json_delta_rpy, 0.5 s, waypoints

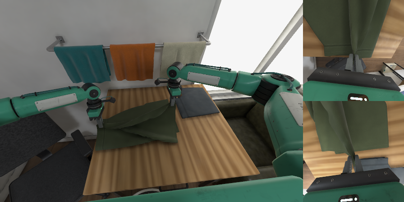R 608 -180 926, -13 -1 -99, 99 4 -13, 11. L 529 240 872, -30 0 -95, -95 -3 30, 6. Base. Head -6 46. Camera 137 -8 1447, 69 -7 -72, -10 -99 0

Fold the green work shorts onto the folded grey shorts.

{"right": {"position": {"x": 49.4, "y": 3.0, "z": -46.9}, "rotation": {"roll": 0.0, "pitch": 3.5, "yaw": 0.3}, "grip": 0.05}, "left": {"position": {"x": 18.5, "y": 1.3, "z": -21.3}, "rotation": {"roll": 0.6, "pitch": 6.2, "yaw": 0.6}, "grip": 0.00}, "base": {"forward": 0.1, "left": 0.0, "turn_left": 0.0}}
